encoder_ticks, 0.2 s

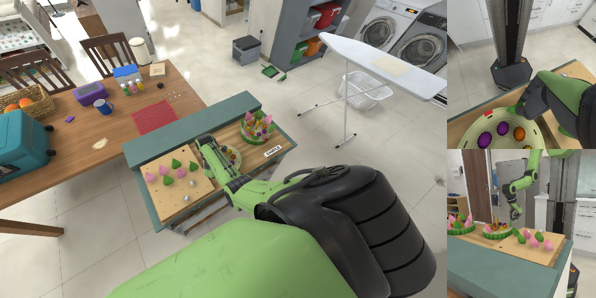R joints 21 -2 59 -100 -125, 431 -177 108, 7 -46 -89, -64 66 -39, 0, tips 15 36 124, 16 53 126, 7 45 62, -10 43 56. Torso joints 936. Base. Head -28 58. Camera 110 -32 897, 47 -25 -85, -47 -88 0
2291,2021,2721,914,628,0,15,36,124,16,53,126,7,45,62,-10,43,56,936,0,0,2048,1728,2707

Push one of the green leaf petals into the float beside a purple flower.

2290,2022,2724,912,628,0,17,48,120,19,42,121,7,45,62,-10,43,56,936,0,0,2048,1729,2707
